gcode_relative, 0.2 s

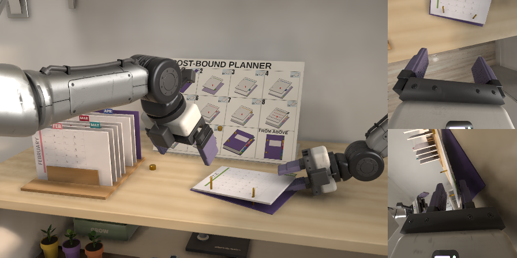R 142 -210 799, 43 85 -31, -12 -28 -95, 30. L 60 45 926, 34 -40 -85, -77 -64 0, 94. Base. Camera -636 216 1184, 92 -25 -29, -26 -96 -1

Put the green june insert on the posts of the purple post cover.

T1 G91 G1 X-5.6 Y-3.8 Z-3.0 A-1.8 B4.8 C-1.0 S30.0
